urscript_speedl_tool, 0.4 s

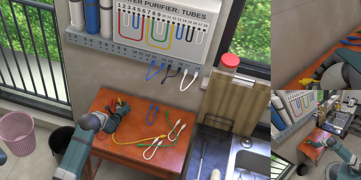R -18 1631 1223, -27 42 87, 96 3 29, 1, tips 15 36 125, 15 60 126, 6 44 68. Base. Camera 1649, 3 78 63, 100 -4 0

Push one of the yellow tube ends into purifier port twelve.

speedl(in_tool([0.031, -0.002, -0.013, 0.00, 0.00, 0.00]), a=5)
rq_move(255)
set_thumb([-0.001, -0.021, 0.008])
set_index([-0.003, 0.022, 0.010])
set_middle([0.000, 0.000, -0.006])
set_base([0.000, 0.000, 0.000])
